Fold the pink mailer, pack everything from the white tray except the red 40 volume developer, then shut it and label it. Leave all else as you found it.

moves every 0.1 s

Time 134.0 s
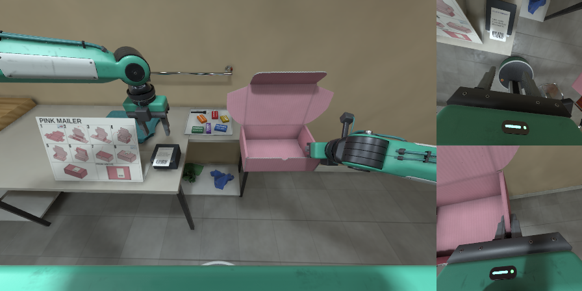C547 R583612344501572569600499500009e660553256 L447596344500600500600500501060e374519294 E500547

B532451500
B531452501
B528457501
B522466500
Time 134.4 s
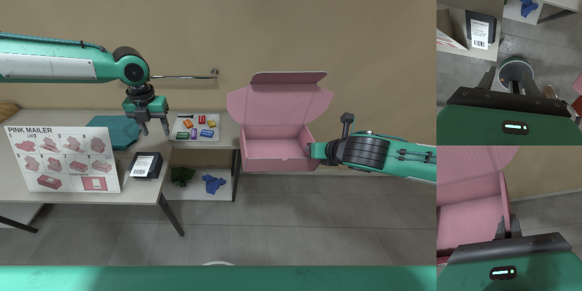C548 R582613343500573569600500500009e657553254 L446595343499600500600501501060e370518292 E500547

B514478500
hold
hold
hold
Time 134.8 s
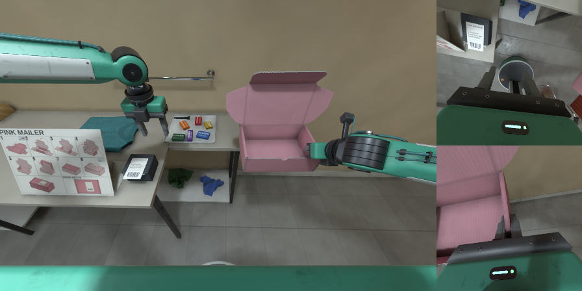C547 R582612343500572569600499500009e658552255 L446595343500600500600500501060e371518292 E500547

hold
hold
hold
hold
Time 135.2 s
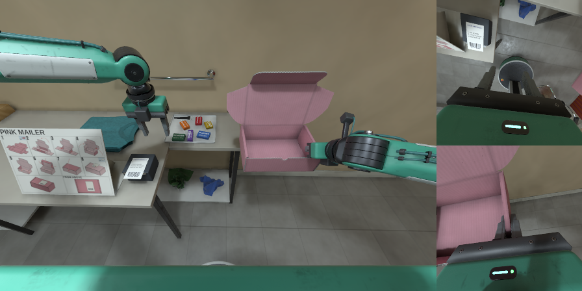C548 R582613343500573569600500500009e657553255 L447596343499600500600501501060e371518292 E500547

hold
hold
hold
hold
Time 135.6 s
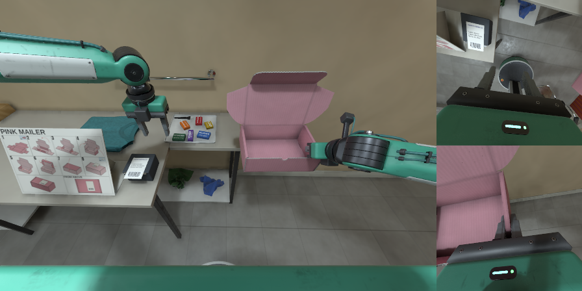C547 R582613343500572569600499500009e658553255 L447595343500600500600500501060e372518292 E500547

B502500500
B508499500
B517498499
B525497499
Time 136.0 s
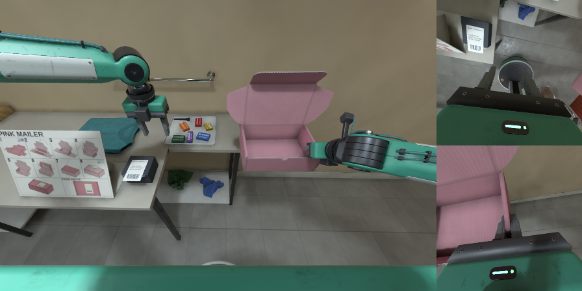C547 R582612344500572569600499500009e658553255 L447595344500600500600500501060e371519292 E500547

B533497499
B540496499
B547496499
B552495499
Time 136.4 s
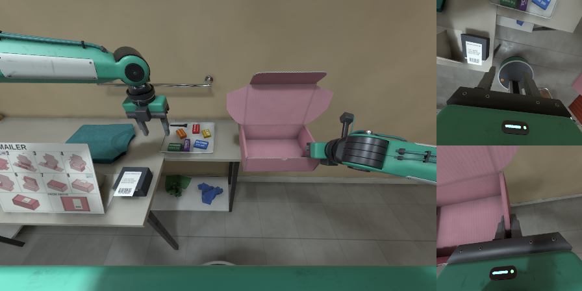C547 R582613343500572569600500500009e657553253 L447596344500600500600500501060e371519290 E500547

B556494499
B558494498
B560494498
B561494498
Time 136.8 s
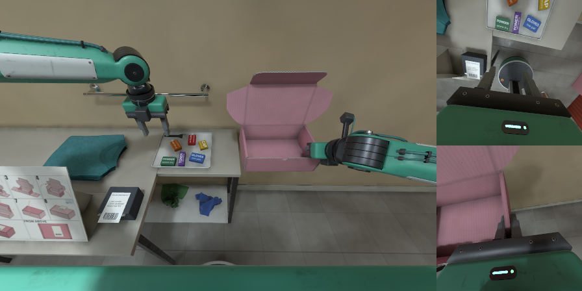C547 R582613343500572569600500500009e657553252 L447596343500600500600500501060e371518289 E500547

B561494499
B559494499
B555495498
B551495498
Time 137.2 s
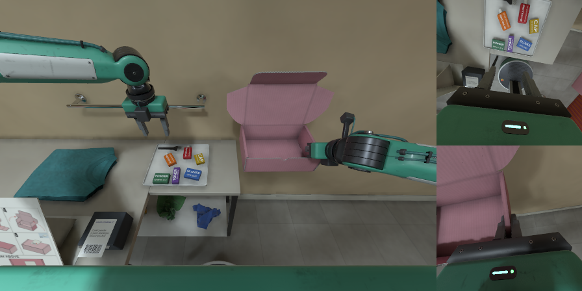C548 R582613343500573569600500500009e658553254 L447596343500600500600500501060e371518292 E500547

B545496499
B539496499
B532497499
B525497499
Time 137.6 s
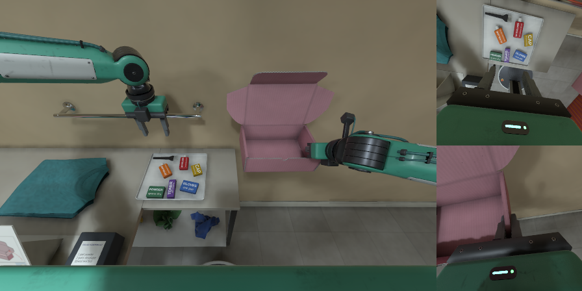C548 R582613342500573569600500500009e658553252 L447596343500600500600500501060e371518290 E500547

B516498500
B508499500
hold
hold
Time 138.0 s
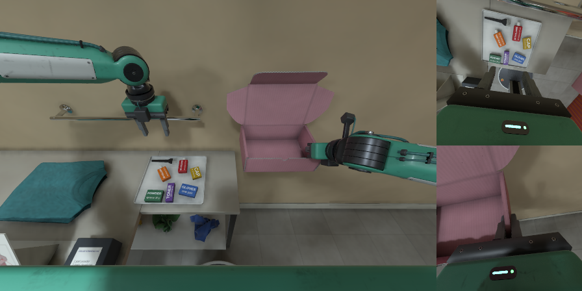C548 R582613342500572569600500500009e658553254 L447595343500600500600500501060e371518291 E500547

hold
hold
R500505500 L498509501
R499512499 L497520501
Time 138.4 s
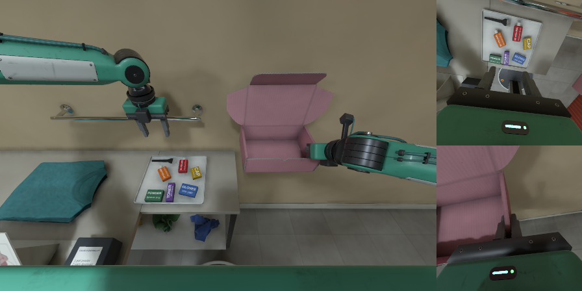C547 R582614343500572569600500500009e658553255 L447597343500600500600500501060e371519292 E500547

R499521498 L494535501500499500500
R499530499499500501500e498511510 L492548503500496500500e500519511
R499539499 L491561504500491500500e499529514
R499545499498500501500 L490567505500485500504e498541516
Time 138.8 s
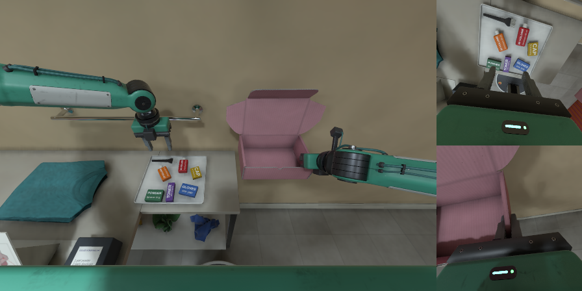C547 R582629343500573568600500500009e657557259 L443620345499600499600501510060e371528297 E500547

R498547498 L487570506500478499500e495548513
R498545498499500500500e494519517 L485567507501474499500e494549509
R498541497499500500500 L482559508501474500500e496541506
R499535498499500501500 L481549509501478500500e500529505
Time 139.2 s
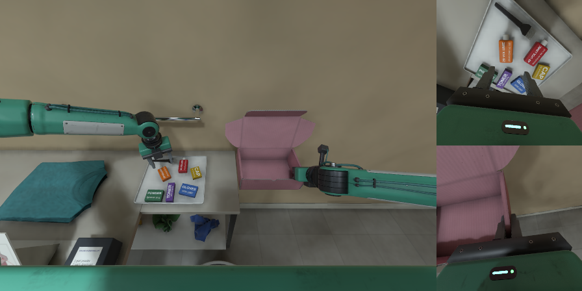C548 R582648342500575566600500500009e655563265 L437647348500600499590501544064e369547301 E500547

R499525498499500501500 L482533509501484500500
R500516498 L486520507500490500500
R500507499 L492508503
L497502500
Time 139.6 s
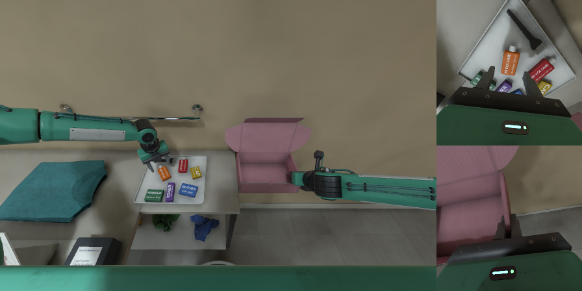C548 R582654342500576566600500500009e653566268 L432655351500600499584501554064e369552301 E500547

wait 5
R500498499
hold
hold
L500499500
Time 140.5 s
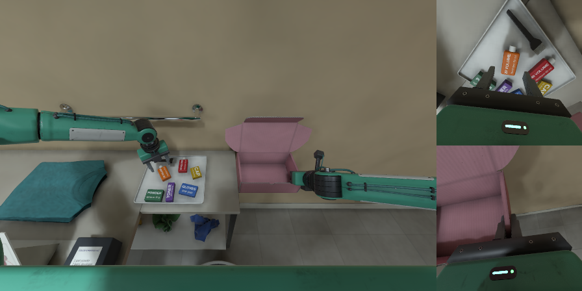C547 R582654342500576566600500500009e653566268 L432654351500600499584501554064e369552301 E500547

L500501500
L500510500
L500520501501500499500e503518504
L499527501e501526503
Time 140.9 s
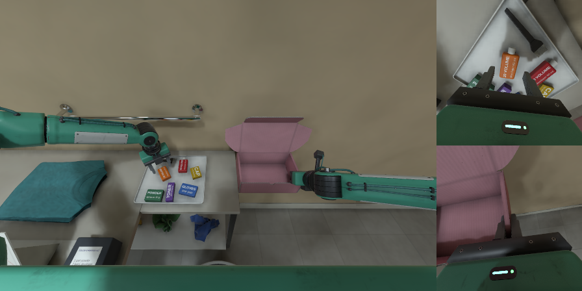C547 R582654342500576566600500500009e653566268 L432659352500600500584500554064e369555302 E500547

L499529500e503525503
L499524499
L500516499
L500507499
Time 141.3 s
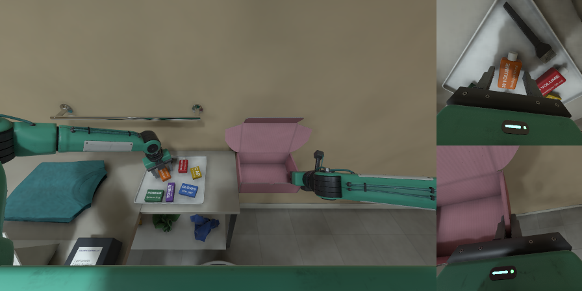C548 R582654342500576566600500500009e653566268 L432669352501600500584499554064e370563303 E500547

hold
hold
hold
L500501499
L500503499
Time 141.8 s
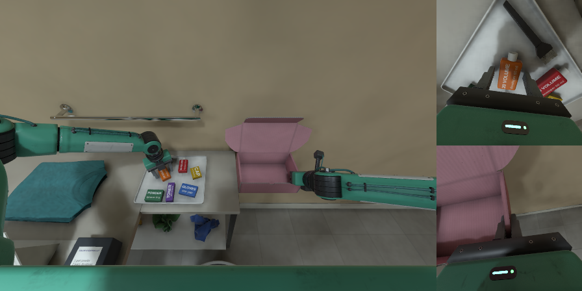C547 R582654342500576566600500500009e653566268 L432670352501600500584499554064e370563303 E500547

L500505499
L500505499
L499504499
L500499499
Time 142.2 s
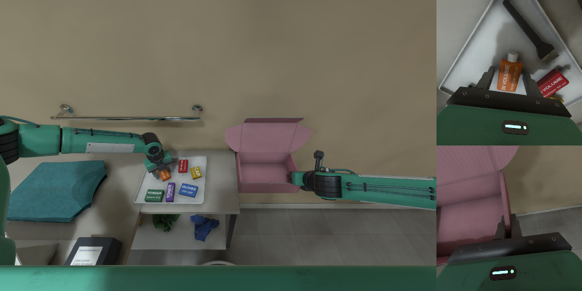C547 R582654342500575566600500500009e653566268 L432672352500600500584500554064e371564304 E500547

hold
hold
hold
L499499499
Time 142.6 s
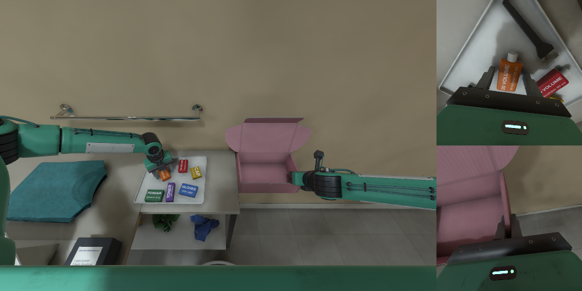C547 R582654342500576566600500500009e653566268 L433672352500600500584500554064e371564304 E500547

hold
hold
L499498499
L499496499
L499496499
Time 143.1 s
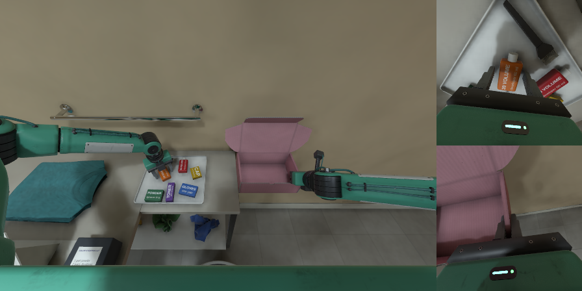C547 R582654342500576566600500500009e653566268 L432671352501600500584499554064e370564303 E500547

hold
hold
L500499499500500500460
L500499499500500500460
L500499499500500500460
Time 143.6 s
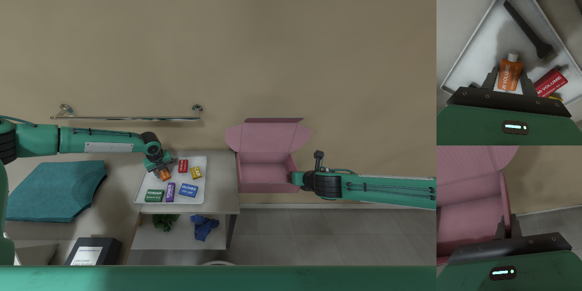C547 R582654342500576566600500500009e653566268 L432671352501600500584499554043e370564303 E500547

L499500499500500500460
L499499499500500500490
L499496499500500500490
L500490499500500500490
L501480498
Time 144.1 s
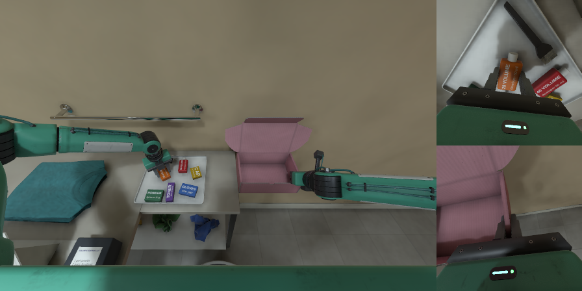C548 R582654342500576566600500500009e653566268 L432669352501600500584500554043e370563303 E500547

L503471498
L512464497500502500500e500481500
L523461495500504500500e506480505
L538463493500506500500e516482513
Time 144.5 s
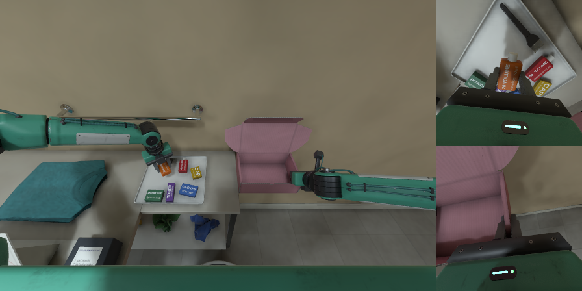C547 R582654342500575566600500500009e653566268 L437656351501600501586499552043e370556303 E500547

L550468490500508500500e526486520
L560473489500511501500e536487526
L565477488500513500500e543490528
L567479487500514500500
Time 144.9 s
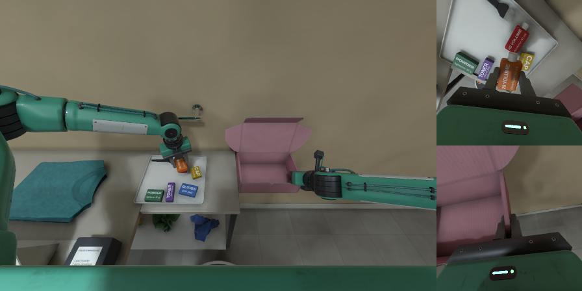C547 R582654342500576565600500500009e653566268 L461644347500600500592500538043e383550312 E500547

L567479487500514500500
L567481488500513500500e553495524
L567483491500513500500e556495521
L568488494500513499500e561501519
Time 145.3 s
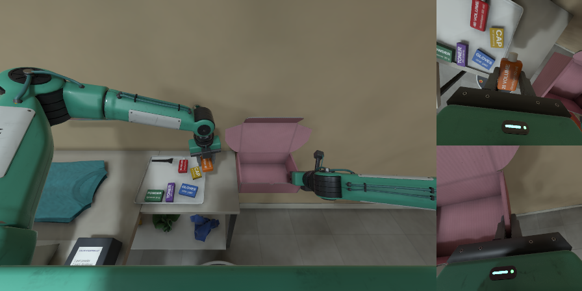C547 R582654342500576566600500500009e653566268 L490636343499600500598501519043e405547322 E500547

L569493497500513499500e561504515
L569496499500511500500e566509512
L569500501500509500500e566511507
L569502502500506499500e569513503
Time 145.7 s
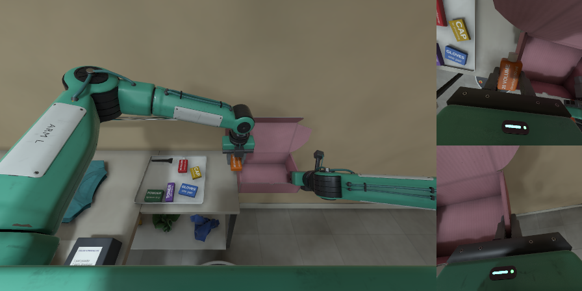C547 R582654342500576566600500500009e653566268 L519634343499600499600501503043e432550327 E500547

L568502504501504499500e566515498
L561503505e561515494
L551504505e552514491
L536503505
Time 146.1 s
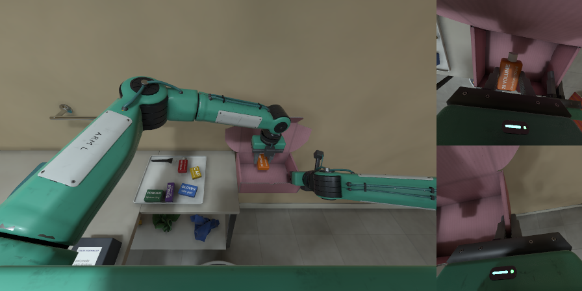C547 R581653342500576566600500500009e652566268 L545636345499600500600501499043e457555326 E500547

L522502504
L509501503
L502500501
hold
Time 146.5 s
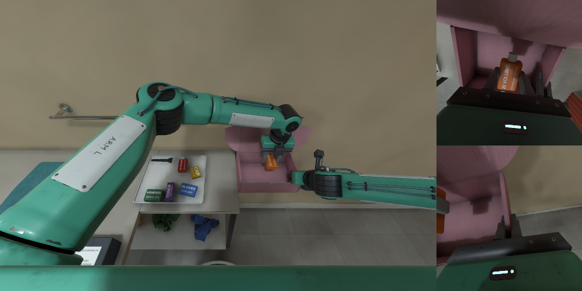C548 R581653342500576566600500500009e653566268 L552637346500600500600500500043e464557324 E500547

hold
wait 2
L498499499
hold
L498499499
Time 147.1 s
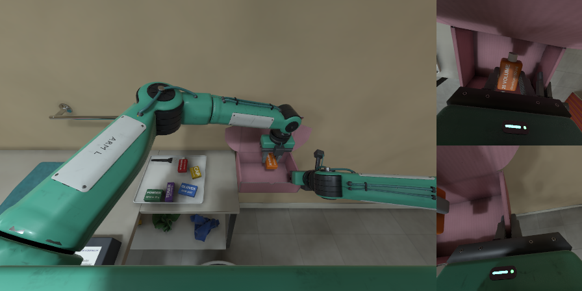C548 R581653342500576566600500500009e653566268 L552637346500600500600500500043e464557324 E500547

hold
hold
L498506499
L497514500
L497524500
